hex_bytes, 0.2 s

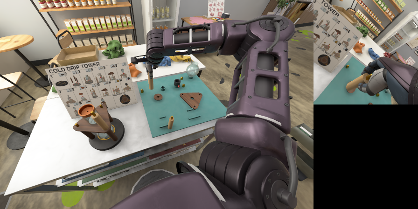R -32 313 433, 1 100 0, -22 0 98, 18, tips 12 24 104, 19 55 105, 5 55 105, -9 35 47, -18 35 43. Base. Head -28 52. Camera 1395, 0 78 62, 100 0 0

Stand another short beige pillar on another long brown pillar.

A4778F7468017EA6B1F3F800800800800800800800800800800800800800800800800800800800800
